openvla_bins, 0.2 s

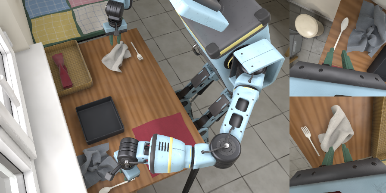R -157 -289 1458, -9 59 80, -92 26 -29, 27. L -79 305 1080, -13 59 79, -54 -71 45, 26. Base. Camera 1148, 0 -56 -83

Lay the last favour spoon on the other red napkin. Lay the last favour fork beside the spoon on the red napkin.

157 122 138 129 133 125 63 120 139 131 126 138 141 60 128 128 128
